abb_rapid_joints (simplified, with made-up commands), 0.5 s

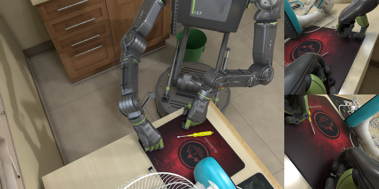R joints 69 13 -54 39 78 -63 -53, 670 -100 3, 8 -4 -100, 43 90 0, 9, tips 18 29 107, 18 64 108, 6 43 74, -10 40 66, -21 39 60. L joints 35 14 -43 102 17 -78 64, 525 0 2, 5 -42 -91, -99 -13 1, 19, tips 17 -23 106, 17 -71 108, 6 -44 74, -10 -40 66, -21 -39 60. Torso joints 296. Camera 1059 27 996, -51 -20 -84, -30 95 -4
T_ROB_R: MoveAbsJ [69.2,12.6,-54.3,38.6,78.4,-63.1,-53.1], v10, fine, tool0;
T_ROB_R: g_MoveTo 9.1;
T_ROB_R: Set_thumb [17.8,29.5,106.8];
T_ROB_R: Set_index [17.8,64.1,107.7];
T_ROB_R: Set_middle [6.2,43.2,74.1];
T_ROB_R: Set_ring [-10.0,40.3,66.1];
T_ROB_R: Set_little [-20.9,39.5,59.7];
T_ROB_L: MoveAbsJ [34.9,14.0,-42.8,102.4,16.6,-78.1,64.3], v10, fine, tool0;
T_ROB_L: g_MoveTo 19.1;
T_ROB_L: Set_thumb [16.6,-23.0,106.0];
T_ROB_L: Set_index [16.9,-70.5,107.5];
T_ROB_L: Set_middle [6.0,-43.6,74.4];
T_ROB_L: Set_ring [-9.9,-40.1,66.4];
T_ROB_L: Set_little [-20.8,-39.1,59.7];
Set_torso [296.2];

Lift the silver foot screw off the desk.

T_ROB_R: MoveAbsJ [69.5,11.5,-54.1,36.4,78.5,-62.7,-54.3], v20, fine, tool0;
T_ROB_R: g_MoveTo 9.4;
T_ROB_R: Set_thumb [17.8,29.4,106.8];
T_ROB_R: Set_index [17.5,63.5,107.7];
T_ROB_R: Set_middle [6.1,43.2,73.6];
T_ROB_R: Set_ring [-10.1,40.3,66.7];
T_ROB_R: Set_little [-20.5,39.5,59.7];
T_ROB_L: MoveAbsJ [34.7,14.0,-42.8,102.1,16.5,-77.7,64.2], v10, fine, tool0;
T_ROB_L: g_MoveTo 19.0;
T_ROB_L: Set_thumb [16.7,-22.8,105.9];
T_ROB_L: Set_index [16.9,-70.7,107.6];
T_ROB_L: Set_middle [6.0,-43.7,73.7];
T_ROB_L: Set_ring [-9.7,-40.2,66.7];
T_ROB_L: Set_little [-20.4,-39.1,59.8];
